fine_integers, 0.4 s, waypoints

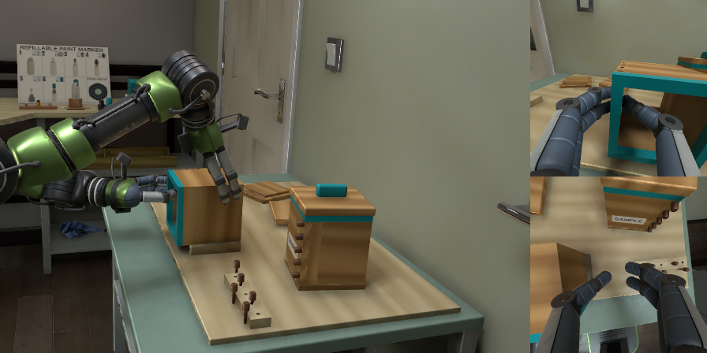R 635 -104 967, 37 -12 -92, -6 -99 10, 19, tips 0 -19 146, 12 17 146, -12 17 146. L 589 95 913, 100 7 0, 7 -100 -2, 5, tips 0 11 142, 12 -12 145, -12 -12 145. Base. Camera 312 -1055 1296, 37 89 -28, 93 -37 6
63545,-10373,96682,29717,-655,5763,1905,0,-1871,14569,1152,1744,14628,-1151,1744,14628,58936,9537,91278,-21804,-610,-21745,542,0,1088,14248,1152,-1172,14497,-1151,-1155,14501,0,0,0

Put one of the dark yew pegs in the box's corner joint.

64522,-14853,90464,28985,-7260,1026,1880,0,-1821,14517,1152,1774,14635,-1152,1774,14635,58939,9535,91299,-21795,-601,-21745,0,0,-649,13420,1152,599,13626,-1151,578,13655,-6,8,1
